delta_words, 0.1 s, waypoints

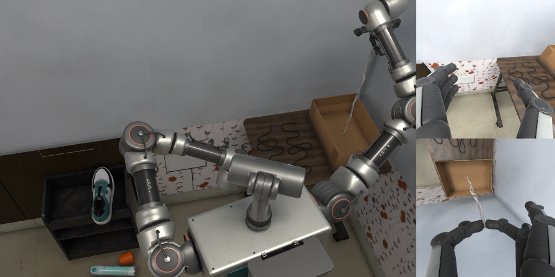R 586 965 1223, 12 95 29, -22 -26 94, 1, tips 0 -12 129, 23 78 145, 0 7 131, -23 78 145. L 55 1269 1009, 1 43 90, 100 1 -1, 105, tips 0 62 145, 23 -61 146, 0 -60 147, -23 -60 147. Base. Camera 2212, -1 77 64, 100 2 0

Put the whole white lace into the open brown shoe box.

R down 100 tipnear 1 tipleft 1 close 1t500508496i500501500m500485491r500500500 L down 1 close 1t500500500i500500500m500500500r500500500 B500499500
